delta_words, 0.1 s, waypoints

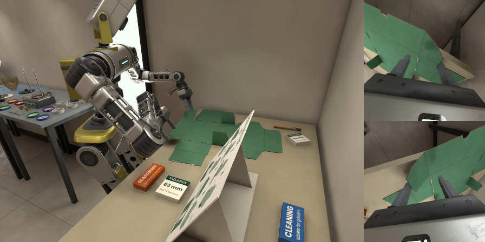R -77 491 896, 47 87 12, 34 -30 89, 70. L 27 490 1182, 29 87 -40, 30 31 90, 71. Base. Camera 548, -2 43 90, 100 4 0

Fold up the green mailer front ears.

R right 9 up 10 away 24 tipaway 2 tipright 1 close 1 L left 9 up 9 near 24 tipnear 2 tipleft 1 close 1 B500500500
